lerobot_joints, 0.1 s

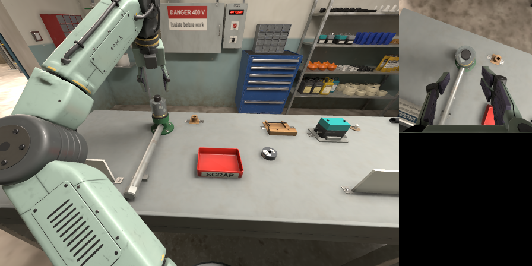R joints -72 114 60 77 -94 -107 140, 727 279 232, 32 18 -93, 49 -87 0, 66. Torso joints 573. Base. Camera 241 17 416, 78 16 -60, 20 -98 0
{"j1.pos": -71.6, "j2.pos": 114.1, "j3.pos": 59.6, "j4.pos": 76.8, "j5.pos": -94.2, "j6.pos": -107.0, "j7.pos": 139.9, "grip.pos": 55, "t1.pos": 572.5, "forward.pos": 0.0, "left.pos": 0.0, "turn_left.pos": 0.0}

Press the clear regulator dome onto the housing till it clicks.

{"j1.pos": -73.1, "j2.pos": 114.9, "j3.pos": 59.1, "j4.pos": 78.9, "j5.pos": -96.2, "j6.pos": -107.4, "j7.pos": 138.5, "grip.pos": 55, "t1.pos": 573.8, "forward.pos": 0.0, "left.pos": 0.0, "turn_left.pos": 0.0}
